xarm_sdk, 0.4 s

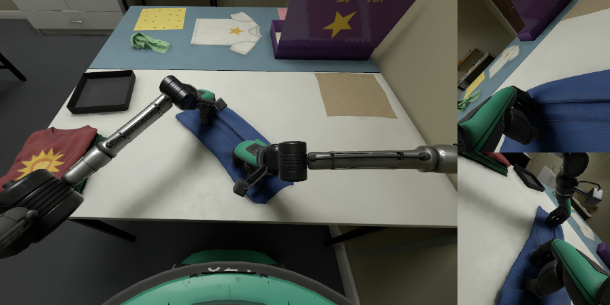R 381 -43 799, 3 1 -100, 83 56 3, 31, tips 15 24 124, 21 70 126, 4 70 125, -13 71 122, -28 72 109. L 583 70 799, 3 -2 -100, -95 32 -3, 31, tips 15 -24 124, 21 -70 125, 4 -70 125, -12 -71 122, -28 -73 109. Base. Head 0 51. Camera 121 0 1297, 54 0 -84, 0 -100 0
right.set_servo_cartesian([381.1, -42.7, 799.3, 178.4, 0.4, 124.4])
right.set_gripper_position(276)
right.move_thumb(15.5, 23.9, 124.0)
right.move_index(20.7, 69.9, 125.7)
right.move_middle(3.8, 70.3, 125.2)
right.move_ring(-12.6, 70.5, 121.9)
right.move_little(-27.6, 72.4, 108.9)
left.set_servo_cartesian([582.9, 70.3, 798.7, -178.3, -0.3, -108.7])
left.set_gripper_position(273)
left.move_thumb(15.0, -23.9, 124.4)
left.move_index(20.8, -69.6, 125.4)
left.move_middle(3.9, -70.0, 125.5)
left.move_ring(-12.5, -70.8, 121.8)
left.move_little(-27.7, -72.6, 109.4)
base.move(0.0, 0.0, 0.0)
head.move(0.0, 51.1)

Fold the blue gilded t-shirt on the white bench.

right.set_servo_cartesian([380.8, -25.4, 798.5, 178.5, 0.3, 115.9])
right.set_gripper_position(278)
right.move_thumb(15.9, 23.9, 124.3)
right.move_middle(3.8, 71.1, 125.6)
right.move_ring(-12.8, 70.3, 121.9)
right.move_little(-27.5, 72.6, 108.9)
left.set_servo_cartesian([596.7, 58.0, 797.6, -177.9, -0.3, -116.5])
left.set_gripper_position(275)
left.move_thumb(14.9, -23.3, 124.5)
left.move_index(20.8, -70.1, 125.5)
left.move_ring(-12.3, -70.1, 121.5)
left.move_little(-27.8, -72.3, 109.2)
